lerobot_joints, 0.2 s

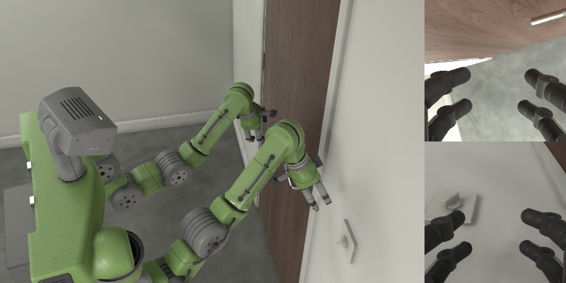R joints -18 40 82 12 110 145 47, 642 -72 1324, 40 -8 -91, 7 100 -6, 55, tips 18 -37 147, 18 34 147, -18 34 147, -18 -34 147. L joints 11 19 61 54 40 -137 96, 641 358 1192, 38 28 -88, -39 -81 -43, 53, tips 18 36 147, 18 -32 147, -18 -32 147, -18 33 147. Torso joints 797. Camera 133 -881 2442, 19 69 -70, 95 -30 -4
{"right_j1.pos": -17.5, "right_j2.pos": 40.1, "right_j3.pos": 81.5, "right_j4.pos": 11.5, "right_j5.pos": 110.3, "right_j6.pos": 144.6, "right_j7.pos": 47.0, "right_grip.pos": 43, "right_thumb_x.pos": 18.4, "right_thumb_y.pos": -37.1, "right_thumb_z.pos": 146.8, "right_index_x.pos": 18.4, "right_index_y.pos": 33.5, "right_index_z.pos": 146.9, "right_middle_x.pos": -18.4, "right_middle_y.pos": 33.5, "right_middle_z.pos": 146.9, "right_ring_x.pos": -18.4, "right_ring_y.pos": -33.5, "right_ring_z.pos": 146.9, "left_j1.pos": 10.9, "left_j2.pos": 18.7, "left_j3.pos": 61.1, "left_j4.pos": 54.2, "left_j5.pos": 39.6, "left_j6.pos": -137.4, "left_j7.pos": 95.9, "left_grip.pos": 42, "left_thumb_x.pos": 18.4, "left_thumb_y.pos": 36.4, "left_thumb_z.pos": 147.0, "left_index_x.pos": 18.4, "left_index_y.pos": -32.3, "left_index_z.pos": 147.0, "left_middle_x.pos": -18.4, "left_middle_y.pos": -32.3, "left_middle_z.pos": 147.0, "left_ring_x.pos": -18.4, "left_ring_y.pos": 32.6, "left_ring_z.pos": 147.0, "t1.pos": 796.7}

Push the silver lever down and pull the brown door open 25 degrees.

{"right_j1.pos": -16.2, "right_j2.pos": 21.4, "right_j3.pos": 90.4, "right_j4.pos": 24.1, "right_j5.pos": 112.2, "right_j6.pos": 138.6, "right_j7.pos": 49.2, "right_grip.pos": 37, "right_thumb_x.pos": 18.4, "right_thumb_y.pos": -36.1, "right_thumb_z.pos": 146.8, "right_index_x.pos": 18.4, "right_index_y.pos": 32.5, "right_index_z.pos": 146.9, "right_middle_x.pos": -18.4, "right_middle_y.pos": 32.5, "right_middle_z.pos": 146.9, "right_ring_x.pos": -18.4, "right_ring_y.pos": -32.5, "right_ring_z.pos": 146.9, "left_j1.pos": 9.2, "left_j2.pos": 11.6, "left_j3.pos": 57.1, "left_j4.pos": 66.0, "left_j5.pos": 32.0, "left_j6.pos": -127.9, "left_j7.pos": 83.9, "left_grip.pos": 37, "left_thumb_x.pos": 18.4, "left_thumb_y.pos": 35.4, "left_thumb_z.pos": 147.0, "left_index_x.pos": 18.4, "left_index_y.pos": -31.3, "left_index_z.pos": 147.0, "left_middle_x.pos": -18.4, "left_middle_y.pos": -31.3, "left_middle_z.pos": 147.0, "left_ring_x.pos": -18.4, "left_ring_y.pos": 30.6, "left_ring_z.pos": 147.0, "t1.pos": 796.7}
